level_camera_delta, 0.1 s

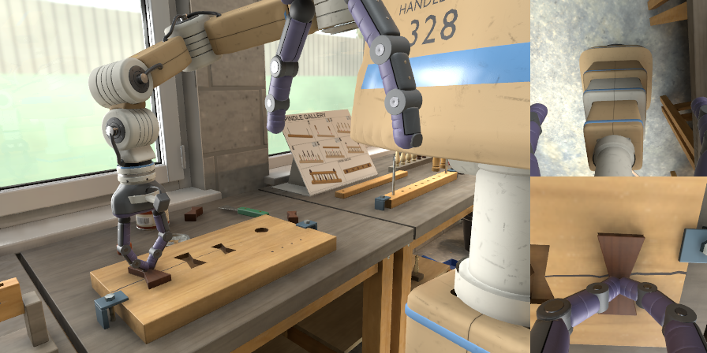R -218 280 599, 0 100 0, -74 0 -68, 0, tips 0 -5 145, 0 5 146. L 49 23 295, 0 100 0, -53 0 85, 126, tips 0 75 146, 0 -74 147. Base. Camera 338, -1 22 98, 100 4 0

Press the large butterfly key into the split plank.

R501495502500500500500t500511493i500481489 L499500500 B500500500
